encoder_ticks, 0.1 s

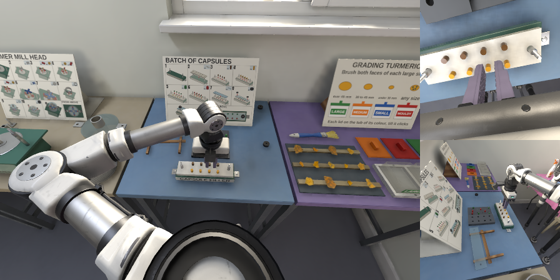R joints -70 89 89 133 90 91 116, 589 17 75, 0 0 -100, 0 -100 0, 15. Torso joints 616. Base. Camera 247 4 604, 65 3 -76, 5 -100 0
1257,3062,3065,3566,3074,3082,3370,15,616,0,0,2048

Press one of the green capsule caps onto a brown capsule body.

1343,3078,3043,3482,3050,3090,3367,15,616,0,0,2048
